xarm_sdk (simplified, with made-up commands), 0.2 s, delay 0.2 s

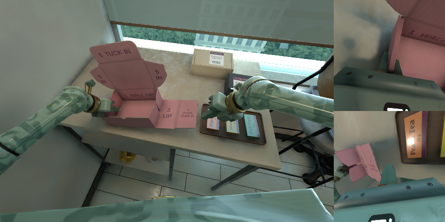R 413 -176 102, 23 47 -86, -23 -83 -51, 0. L 523 204 29, 39 -35 -85, -26 -93 26, 9. Base. Camera 113 -5 582, 57 -4 -82, -7 -100 0
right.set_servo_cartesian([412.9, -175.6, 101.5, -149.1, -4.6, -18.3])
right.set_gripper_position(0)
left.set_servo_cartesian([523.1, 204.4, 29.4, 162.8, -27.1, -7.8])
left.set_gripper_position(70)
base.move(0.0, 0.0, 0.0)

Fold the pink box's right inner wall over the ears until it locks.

right.set_servo_cartesian([422.8, -140.1, 82.4, -147.1, -4.6, -18.5])
left.set_servo_cartesian([522.5, 203.4, 29.0, 164.1, -27.0, -8.3])
left.set_gripper_position(39)
base.move(0.0, -0.1, 0.0)
